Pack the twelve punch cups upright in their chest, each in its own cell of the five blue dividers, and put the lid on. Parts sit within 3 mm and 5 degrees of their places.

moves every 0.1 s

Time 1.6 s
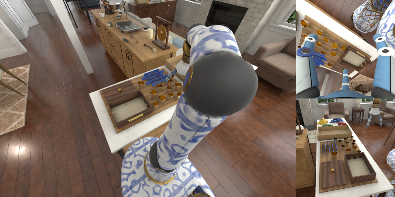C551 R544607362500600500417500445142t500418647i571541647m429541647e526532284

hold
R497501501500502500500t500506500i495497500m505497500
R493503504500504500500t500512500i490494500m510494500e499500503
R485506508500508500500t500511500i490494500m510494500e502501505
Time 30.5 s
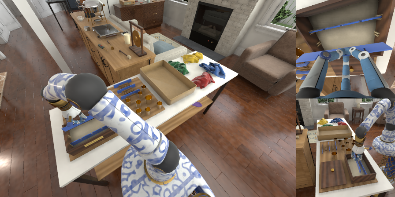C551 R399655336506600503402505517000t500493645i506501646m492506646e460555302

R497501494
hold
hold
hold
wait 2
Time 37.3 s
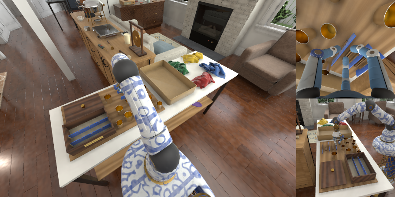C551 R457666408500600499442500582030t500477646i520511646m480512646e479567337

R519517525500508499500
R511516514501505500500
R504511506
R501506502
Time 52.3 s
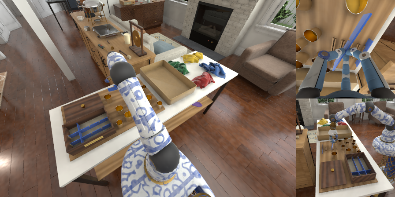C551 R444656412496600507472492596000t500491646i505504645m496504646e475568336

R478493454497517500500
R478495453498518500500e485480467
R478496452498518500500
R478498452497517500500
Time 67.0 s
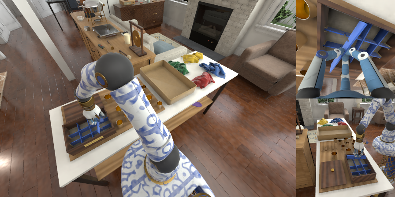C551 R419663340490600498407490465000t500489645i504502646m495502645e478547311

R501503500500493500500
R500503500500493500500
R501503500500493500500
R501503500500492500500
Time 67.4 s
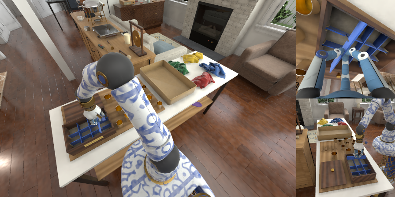C551 R419664340491600497411491455000t500489645i504502646m495502645e478547312

R501503500500492501500
R500503500500493501500
R501504500500495500500
R501506500500496500500
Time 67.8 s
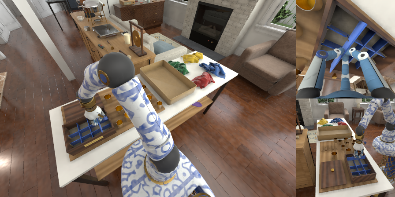C551 R419666340490599496416490446000t500489645i504502646m495502645e478548314

R500509500
R500511500
R500509500
R500505500
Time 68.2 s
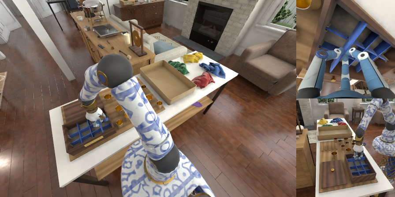C551 R419670339490599496417490445000t500489645i504502646m495502645e477550316

R500502500
hold
hold
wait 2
R500502500501500499500
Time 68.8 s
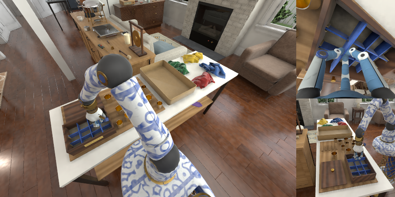C551 R419670340490599496417490445000t500489645i504502646m495502645e477550316

R500504500
R500506499
R501509500
R501511500
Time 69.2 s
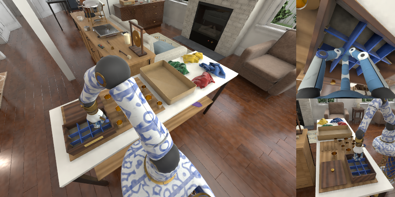C551 R419674340491600497417491445000t500489645i504502646m495502645e475552317

R500511500
hold
R500501500
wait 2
Rt500516491i478488483m520489484
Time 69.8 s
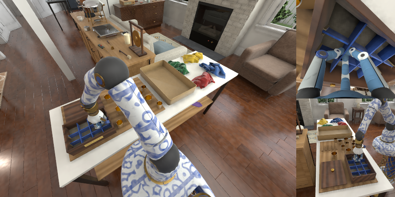C551 R419676339491600497417491445000t500489645i504502646m495502645e474553318

Rt500500499i499500500m501500500
Rt500499500i501500500m499500500
Rt500499500i501500500m499500500
R500499500t500499499i501500499m499500499
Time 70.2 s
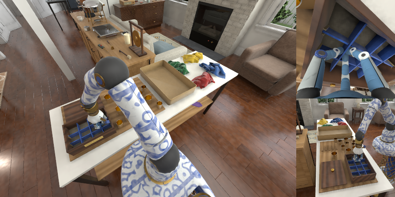C551 R419676339491600497417491445004t500486646i506503647m492503646e474553318

R500497500t500499499i502501499m499501499
R500491500t500492500i509505499m492505500
R502483500t500490501i510506500m492506500
R509472503500500499500t500494502i509505501m493505501
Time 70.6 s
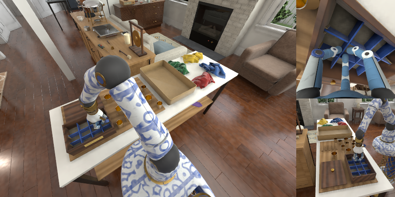C551 R419672339491600497417491445018t500478645i512507646m487507646e476551316

R520465506500499498500t500500501m496503501
R534472511501497498500t500503501
R545484515501496497500t500503500
R549493517501496497500
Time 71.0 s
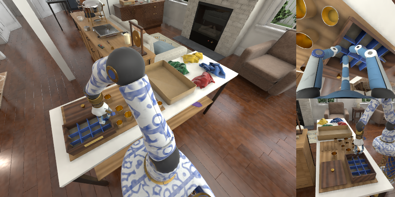C551 R433661344494600498419494442024t500479647i517510647m483510646e487543312

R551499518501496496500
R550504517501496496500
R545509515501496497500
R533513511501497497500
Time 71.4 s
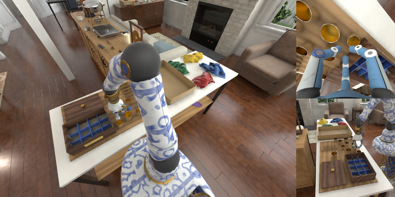C551 R455662351498600499422498437024t500480647i517510647m483510646e496540312

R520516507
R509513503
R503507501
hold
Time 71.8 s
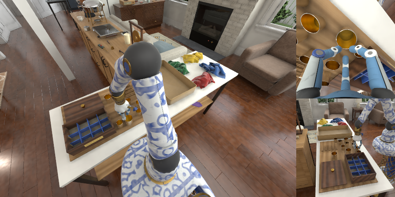C551 R460667353500600500423500436024t500480647i517510647m483510646e496542315

hold
hold
R500500500
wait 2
R500496499500498500500
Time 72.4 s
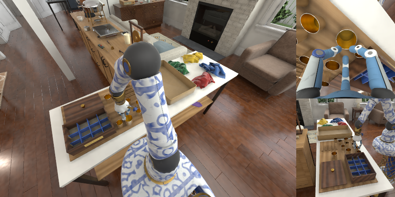C551 R460667353500600500423500436024t500480647i517510647m483510646e496542315

R501492498500496500500
R503493496500491500500
R504496495500486500500
R504498494500483500500
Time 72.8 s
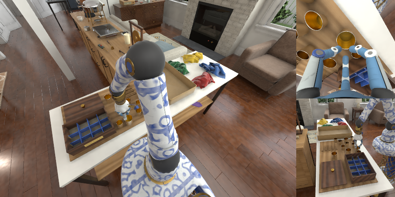C551 R462665351500600500435500424024t500480647i517510647m483510646e498540313

R504498493500482500500
R505499493500482500500
R505500493500482500500
R504500493500482500500
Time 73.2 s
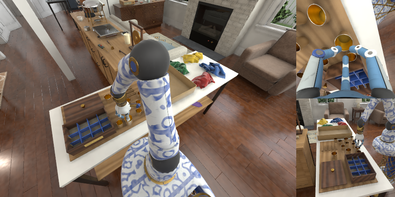C551 R464665348500600500458500409024t500480647i517510647m483510646e500539312

R504500493500482500500
R505500493500482500500
R505501494500482500500
R504502494500483500500
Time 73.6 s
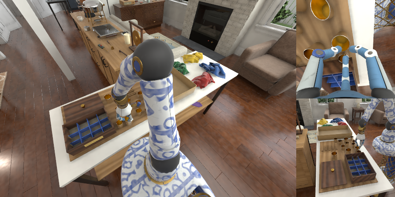C551 R465665345500600500485500401024t500480647i517510647m483510646e502538310

R504503493500484499500
R503504495500487500500
R502504497500491500500
R502504498500495500500
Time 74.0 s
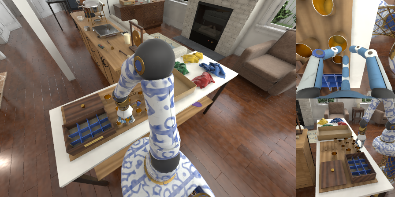C551 R467667343500600500502500400024t500480647i517510647m483510646e503538311

R501503498
R500502499500499500500
hold
hold
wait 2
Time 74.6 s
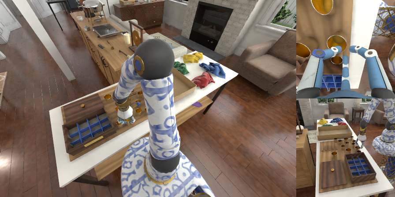C551 R467668343500600500504500400024t500480647i517510647m483510646e503539311

R501506500t500505500i495498500m504498500
R501513500
R500514501t500505500i495497500m504498500e491506509
R500512500t500505500i495497500m504497500
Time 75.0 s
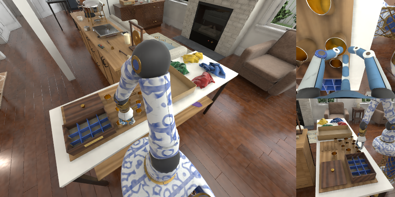C551 R467672343500600500504500400015t500485647i513508647m486508647e501541314

R500507499t500505500i495497500m504497500
Rt500505500i495497500m505497500
Rt500505500i495497500m505498500
Rt500499500i495497500m505498500
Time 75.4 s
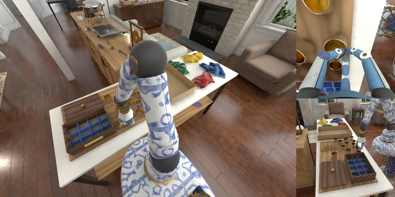C551 R467674343500600500504500400004t500490647i508505648m491505647e499541316

Ri499499499m505497499
Rt500507497i492495495m506496496
Rt500517492i482489487m516490488
R500498501t500524486i473485477m525486478
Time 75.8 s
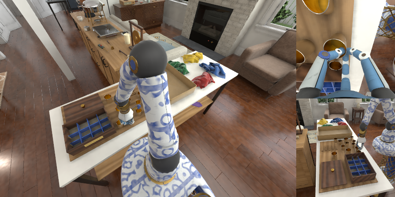C551 R467674343500600500504500400000t500491647i505504646m495504646e499541316

R500491501t500524485i473483476m525484477
R500483500i476483478m521484481
R499471500i475484477m522485480
R495461501
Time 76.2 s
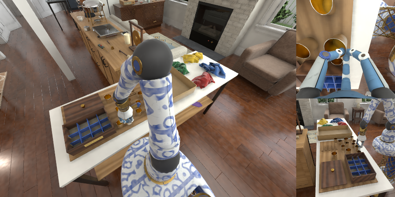C551 R467666343500600501504501400000t500491647i504503646m497504644e503538310

R482460503501500500500
R467466505502500500500
R455478507502500500500
R451489508502500500500
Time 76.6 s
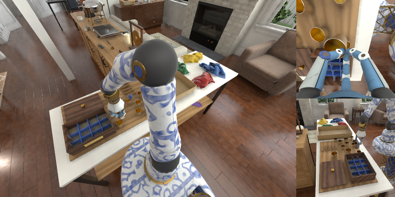C551 R454652345500600503504503400000t500491647i504503646m497504644e502536305

R449495508503500500500
R448498508504500501500
R450500508504500501500
R453501508503500501500
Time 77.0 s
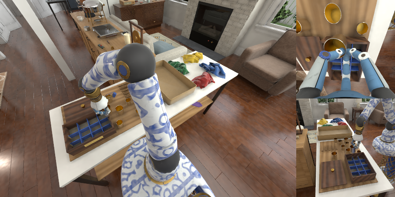C551 R431651349501600508504507400000t500491647i504503646m497504644e491542313

R463502506503500501500t500523485
R475502504
R486501502
R494501501501500501500
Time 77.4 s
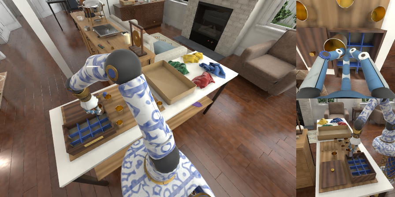C551 R419652351501600510504510401000t500491647i504503646m497504644e483547317

R498500501
hold
hold
hold
hold
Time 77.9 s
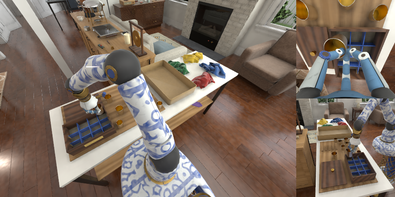C551 R419652351500599510504510401000t500491647i504503646m497504644e482548317

R501507499501500500500
R501516498
R501527498501500501500
R501535500
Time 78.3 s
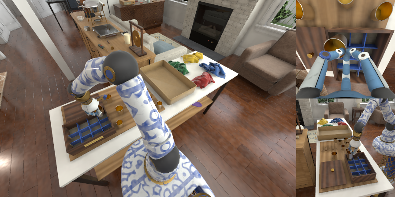C551 R419659351499599512503512401000t500491647i504503646m497504644e480549318

R501533500
R500526500
R500515500
R500507500
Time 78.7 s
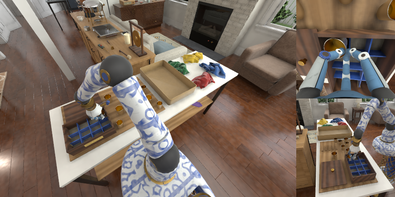C551 R419671351499599512503512401000t500491647i504503646m497504644e476554321

hold
hold
R501499500
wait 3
R500500500t500512493i486491490m512492491
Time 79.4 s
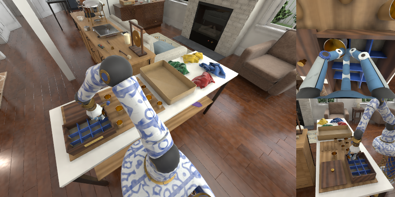C551 R419671351499599512503512401000t500491647i504503646m497504644e476554322

R501500499t500501500i499500500m501500500
Rt500499500i501500500m499500500
Rt500499500i501500500m499501500
Rt500499499i502500499m498501499
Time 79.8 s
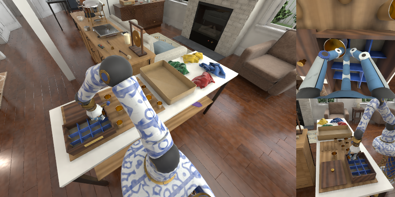C551 R419671351499599512503512401000t500488647i505505646m497505645e476554321

R500499500t500498499i503501500m497501500
R500494500t500492499i508504499m492504500
R500487500t500491500i509505500m490504502
R503476502499501500500t500494500i508504500m491503501
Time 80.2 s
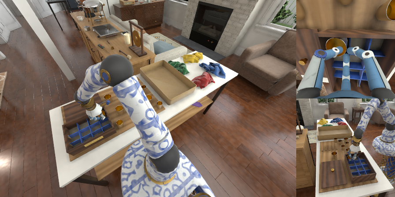C551 R419669351499599512503512401015t500482646i512508646m489508645e477553321

R508469504499502500500t500498500i505502501m494502501
R521475511497506500500m497501501
R534487517495510500500
R541495522495511500500
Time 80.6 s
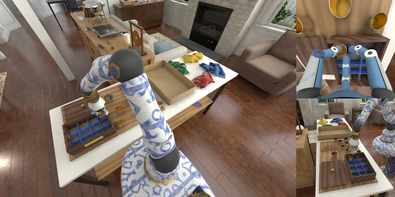C551 R428659355500600508494508400023t500480646i517510647m483510646e486548320

R541500522495511500500m499500500
R537508518495510500500
R529516515496508500500
R518519509498505499500
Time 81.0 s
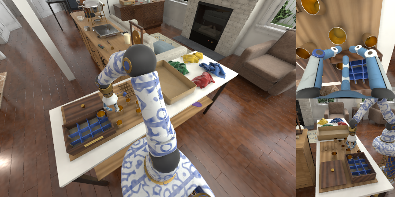C551 R444662363500600501480501402024t500480646i517510647m483510647e494548324

R507516504499502499500
R501511500
R500505500
R500502500
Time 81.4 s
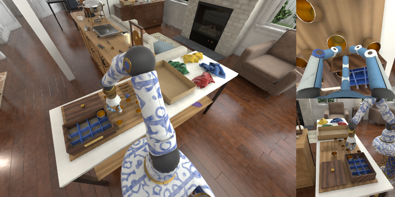C551 R446667364500600500478500402024t500480646i517510647m483510647e493550327

hold
hold
hold
hold
R501506500t500505500i496498500m504498500
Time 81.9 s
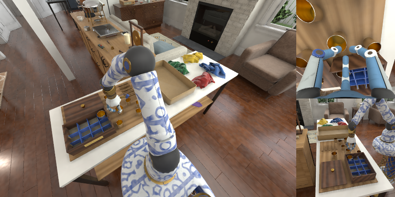C551 R446668364500600500478500402024t500480646i517510647m483510647e493550327

R501513500
R500514500t500505500i495497500m504497500
R500512499t500505500i495497500m504497500
R500507499t500505500i495497500m504497500
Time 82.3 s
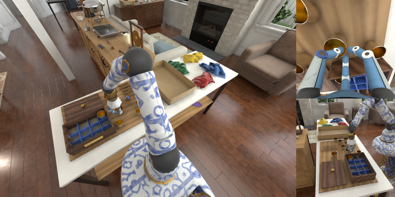C551 R446674364501600500478500402011t500487647i511506647m488507647e491552329

Rt500505500i495497500m505498500
Rt500499500i495497500m505498500
Rt500499500i499499500m505497500
Rt500499500m505497500
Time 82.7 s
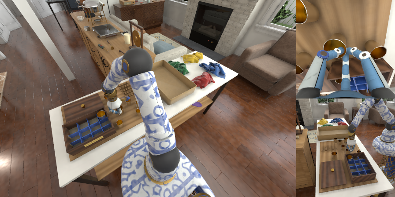C551 R446674364500600500478500402004t500487647i508505647m493504647e491553329

Rt500504498i494497497m504497497
Rt500510495i487492492m510494492
R500498500t500514493i481490488m515491488
R500491500t500515492i480489486m518490487
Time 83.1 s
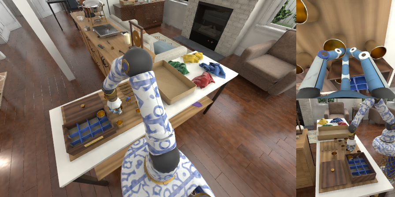C551 R446673364500600500478500402000t500490646i506503646m494503645e491553329

R500482500t500516491i479488484m519490486
R501469500m519489486
R498459499m520489485
R487460493501500500500t500518489i477486481m522488482
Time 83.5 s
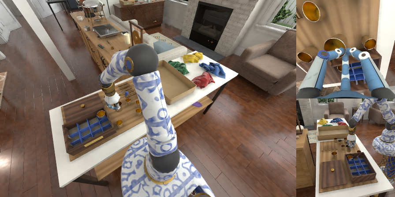C551 R445658363500600500478500403000t500490646i505503646m494502645e495547324

R474467487502500500500t500520488i474485479m525487480
R462479481502500499500t500521486i473484477m526486478
R455490477503500499500
R453497476503500499500t500521487m525486479
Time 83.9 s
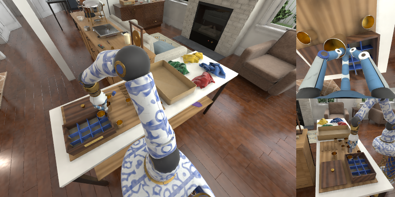C551 R428651355501600505478505403000t500490646i505503646m495502645e489546318

R453499476503500499500
R453500476503500500500
R457501478503500500500
R466501483503500500500
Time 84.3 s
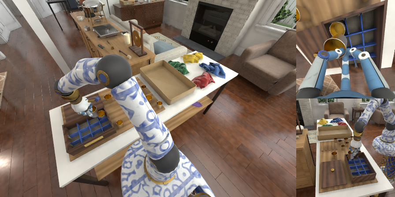C551 R408651345503600509478509403000t500490646i505503646m495502645e476551316

R476501488
R487501493
R494501497
hold
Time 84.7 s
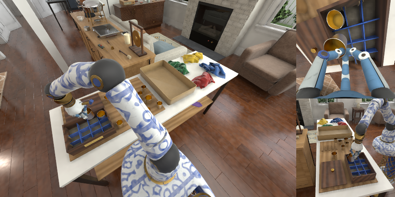C551 R403652342503599510478510403000t500490646i505503646m495502645e471553315

hold
hold
R500499500501500500500
hold
hold
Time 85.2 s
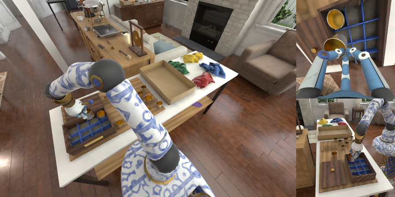C551 R403652343503599510478511403000t500490646i505503646m495502645e471553315

hold
R501507499
R500516498501500501500
R500528498
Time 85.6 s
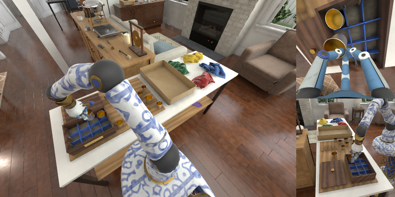C551 R403655342502599511478511403000t500490646i505503646m495502645e470554316

R501535499
R501533500
R500525500
R500515500
